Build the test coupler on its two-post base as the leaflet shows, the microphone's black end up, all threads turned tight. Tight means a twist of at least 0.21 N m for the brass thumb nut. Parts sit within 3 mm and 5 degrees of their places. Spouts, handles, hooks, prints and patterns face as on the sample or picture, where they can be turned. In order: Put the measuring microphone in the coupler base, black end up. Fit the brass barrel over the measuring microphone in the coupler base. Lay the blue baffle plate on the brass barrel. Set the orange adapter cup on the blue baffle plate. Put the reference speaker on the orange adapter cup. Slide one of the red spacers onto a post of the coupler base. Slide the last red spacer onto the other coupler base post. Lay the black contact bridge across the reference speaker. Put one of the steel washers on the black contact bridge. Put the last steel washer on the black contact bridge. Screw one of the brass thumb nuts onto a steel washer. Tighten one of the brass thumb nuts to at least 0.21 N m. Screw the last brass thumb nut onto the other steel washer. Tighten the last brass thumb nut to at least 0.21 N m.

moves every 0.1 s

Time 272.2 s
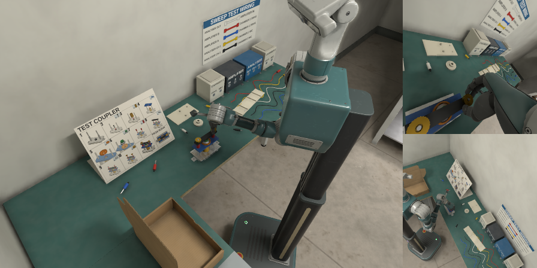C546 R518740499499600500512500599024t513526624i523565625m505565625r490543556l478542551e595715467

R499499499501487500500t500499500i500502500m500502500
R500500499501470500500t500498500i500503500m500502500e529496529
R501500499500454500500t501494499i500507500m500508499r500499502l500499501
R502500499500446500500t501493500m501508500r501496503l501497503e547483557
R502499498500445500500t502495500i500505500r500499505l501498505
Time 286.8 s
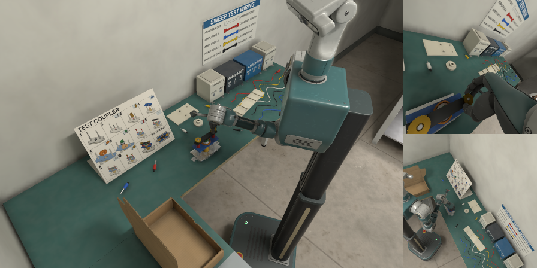C546 R518741499499600501513499599020t513529623i524563625m506564625r490543556l478542551e596715467

R502499498500505500500
R502499498500509500500
R501499498500511499500
R501499498500510499500e489500497
R502499498500507500500t512530488i497483494
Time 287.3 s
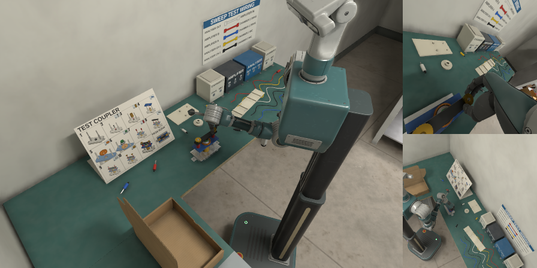C546 R518741499500600501526499597020t513529623i524563625m506564625r490543556l478542551e592715465

hold
hold
R502499498500505500500
R501499498500509500500
R501499498499511500500
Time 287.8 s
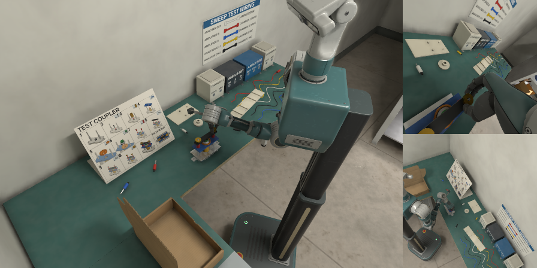C546 R518741499499600501533499594020t513529623i524563625m506564625r490543556l478542551e590715464

R501499498499510500500t513530487
R502499498500507500500
hold
R503500497t504527489m500483493
Rt491519492i498487495
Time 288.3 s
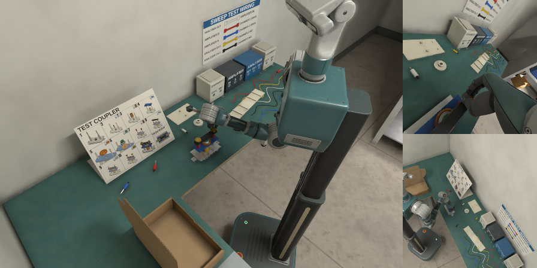C546 R517741501499600502541499591000t529550616i522557624m506561624r490543556l478542551e588714462

Rt493507497i499490496m500487494r500501500
Rt492497502i500496498m500494497r500500502l500499501
R502499493499499499500t491482507i500507501m500504500r500499504l501499503
R502499493499496499500t490473508i501514501m500511501r500499506l501498507
R502499493499492500500t489469509i501514502m500511502r500499504l500499505
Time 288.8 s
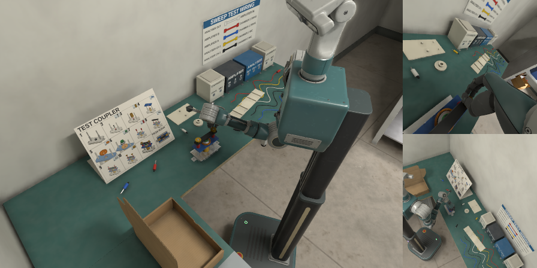C546 R517740500499600502538499593007t529545617i523567625m506568625r490542561l479540556e588714463

R503501494499481500500t486466508i501508501m500508501e520501518
R503504496500469499500t484467505m500503500r500500502l500500502e532500533
R501502500500463500500t489487501r500500502e535497538
R501500500500465500500t497503500r500500502
R500499499500477500500t501509500r500500502l501500501
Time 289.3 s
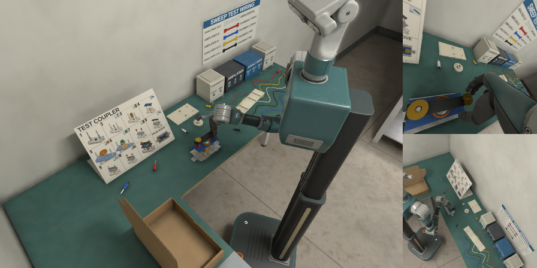C546 R518741499500600501485499599042t513515625i524572625m506573625r490541564l478539558e602713476

Rt503508500r500499501
Rr500499501
Rr500499501l500500501
R501498499t500498500i500503500m500503500
R503489499t500492500i500509500m500508500
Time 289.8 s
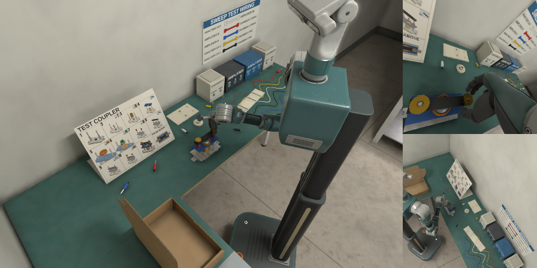C546 R518740499500600501482499598040t515520625i524574625m506575625r490540566l479539560e604713478

R505478497t500489500i500512500m500511500
R511466494
R517458492e498500504
R520454490e496501495
R520455490e492505466
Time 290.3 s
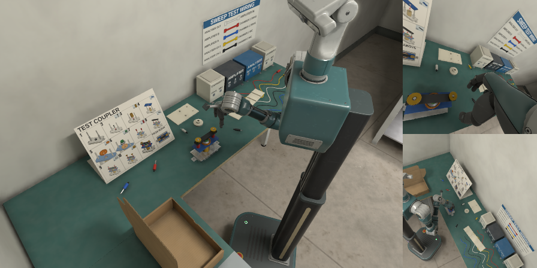C546 R525720496499600501482499598060t515510625i524584625m506584625r490540566l479539560e603713478

R516463491e490505450
R513474493e490502456
R507486497e494500476
R503496499500500500500
hold
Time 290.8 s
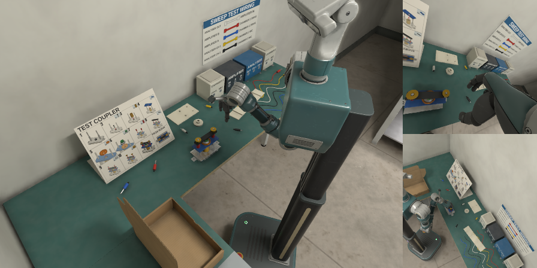C546 R530711494499600501482499598060t515510625i524585625m506584625r490540566l479539560e599714461

R500500499
hold
hold
hold
hold
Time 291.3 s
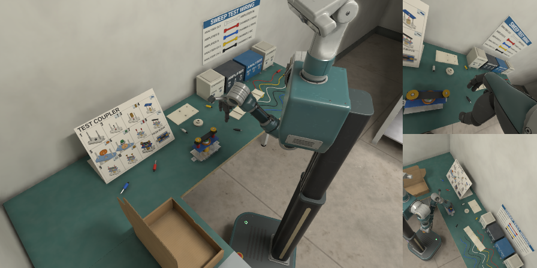C546 R530711494499600501482499598060t515510625i524585625m506584625r490540566l479539560e599714461

hold
hold
hold
hold
hold
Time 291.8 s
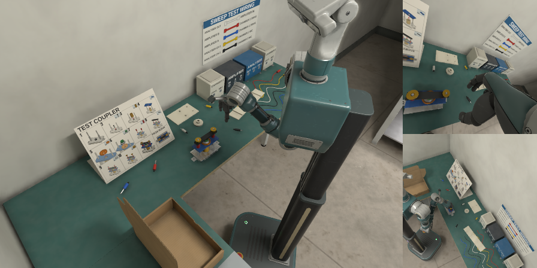C546 R530711494499600501482499598060t515510625i524585625m506584625r490540566l479539560e599714461

done
